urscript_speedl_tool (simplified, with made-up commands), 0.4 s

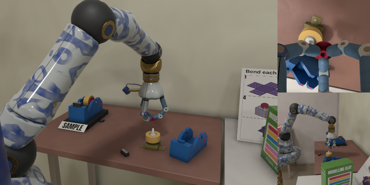R 44 351 819, 1 100 -1, 49 0 87, 12, tips 0 -15 132, 12 7 132, -11 6 132. Base. Camera 449, 0 29 96, 100 0 0

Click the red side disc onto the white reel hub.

speedl(in_tool([-0.011, -0.011, -0.001, -0.01, 0.01, -0.09]), a=5)
rq_move(255)
set_thumb([0.000, 0.000, 0.000])
set_index([0.000, 0.000, 0.000])
set_middle([0.000, 0.000, 0.000])
set_base([0.000, 0.000, 0.000])
